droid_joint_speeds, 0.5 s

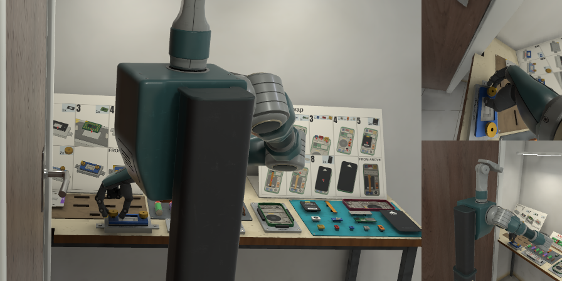R joints 50 38 -75 100 55 -46 3, 504 -2 42, 1 1 -100, 55 83 2, 29, tips 16 26 124, 24 69 126, 7 70 125, -10 41 64, -22 39 56. Torso joints 777. Base. Camera -1098 445 768, 87 -39 -29, -38 -92 9

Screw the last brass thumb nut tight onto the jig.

[0.26, -0.27, -0.07, -0.69, 1.40, -0.59, -2.30, 0.70, 0.000, 0.000, 0.000, 0.000, 0.000, 0.000, 0.000, 0.000, 0.000, 0.000, 0.000, 0.003, -0.001, 0.000, 0.004, 0.000, 0.000, 0.000, 0.000]
